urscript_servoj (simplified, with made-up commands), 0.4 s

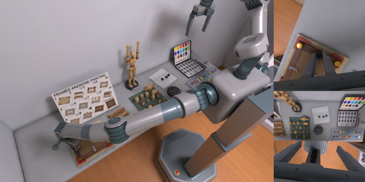R joints 138 18 -93 94 -43 99 -102, 442 -22 601, 0 0 -100, 0 -100 0, 128. L joints 39 89 -74 50 113 -64 88, 299 908 53, 0 0 -100, 74 68 0, 23. Torso joints 689. Base. Camera -229 780 1132, 56 -33 -76, -46 -89 5
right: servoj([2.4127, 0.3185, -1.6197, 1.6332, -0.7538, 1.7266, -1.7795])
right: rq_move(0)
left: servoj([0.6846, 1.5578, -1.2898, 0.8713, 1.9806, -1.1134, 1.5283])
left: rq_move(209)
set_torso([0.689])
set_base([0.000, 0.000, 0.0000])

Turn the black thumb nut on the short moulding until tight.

left: servoj([0.6526, 1.5550, -1.2550, 0.8684, 1.9751, -1.1149, 0.4448])
left: rq_move(254)
set_base([0.000, 0.000, -0.0003])
